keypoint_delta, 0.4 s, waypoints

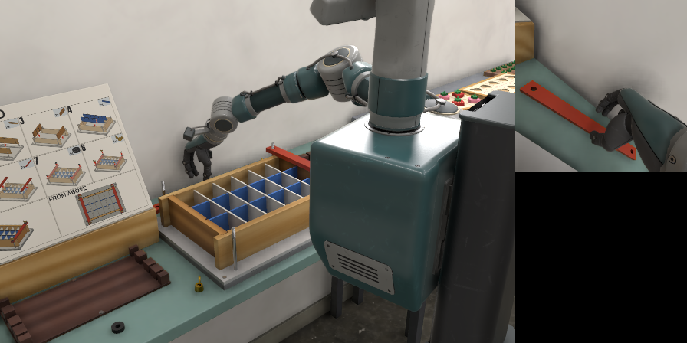R -179 631 1301, 0 100 -1, -70 0 71, 37, tips 15 21 124, 24 72 125, 6 73 125, -10 40 66, -21 39 60. Base. Camera 660, -1 43 90, 100 3 0

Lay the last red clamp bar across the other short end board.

R498536498496501504503501499t500500500i500500500r500500500l500500500 B500500500
